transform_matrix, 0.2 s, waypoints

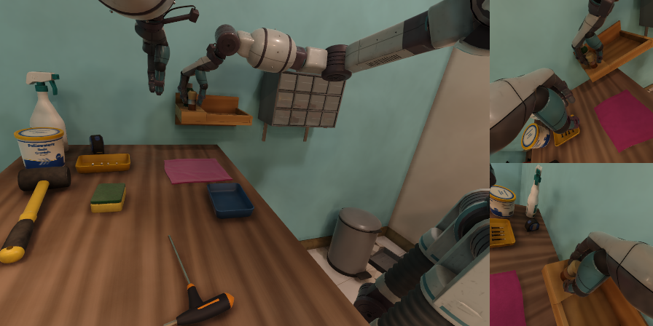R 843 -77 215, 0 1 -100, 99 14 0, 37, tips 21 29 153, 30 87 154, 6 87 154. L 767 150 274, 0 -1 -100, -81 59 0, 35, tips 21 -30 153, 30 -85 155, 6 -86 155. Base. Camera 143 666 356, 47 -81 -35, -84 -54 11
right matrix: -0.138 0.990 0.004 0.843 0.990 0.138 0.008 -0.077 0.007 0.005 -1.000 0.215; gripper: 0.037; thumb: 0.021 0.029 0.153; index: 0.030 0.087 0.154; middle: 0.006 0.087 0.154
left matrix: -0.589 -0.808 -0.001 0.767 -0.808 0.589 -0.009 0.150 0.008 -0.005 -1.000 0.274; gripper: 0.035; thumb: 0.021 -0.030 0.153; index: 0.030 -0.085 0.155; middle: 0.006 -0.086 0.155
base: 0.000 0.000 0.000

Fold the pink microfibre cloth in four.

right matrix: -0.137 0.990 0.004 0.839 0.990 0.137 0.008 -0.077 0.007 0.005 -1.000 0.251
left matrix: -0.586 -0.810 -0.005 0.766 -0.810 0.586 -0.003 0.149 0.006 0.002 -1.000 0.268; thumb: 0.022 -0.030 0.153; index: 0.030 -0.086 0.154
base: 0.000 0.000 -0.001
